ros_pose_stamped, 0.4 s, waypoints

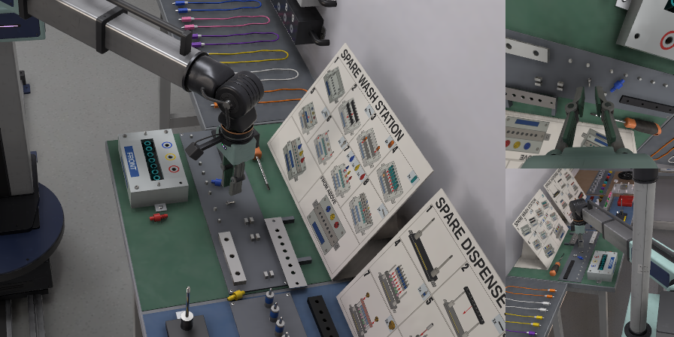R 648 558 63, 0 0 -100, -95 -30 0, 18. Base. Camera 1760 216 1137, -71 25 -66, 25 96 9
pose: {position: {x: 0.6485, y: 0.5583, z: 0.0633}, orientation: {x: -0.807, y: 0.591, z: 0.000, w: 0.001}}
gripper: {position: 0.0178}
base: {forward: 0.0000, left: 0.0000, turn_left: 0.000}

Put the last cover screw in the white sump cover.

pose: {position: {x: 0.6489, y: 0.5547, z: 0.0626}, orientation: {x: -0.963, y: 0.270, z: 0.000, w: 0.001}}
base: {forward: 0.0001, left: 0.0000, turn_left: 0.000}
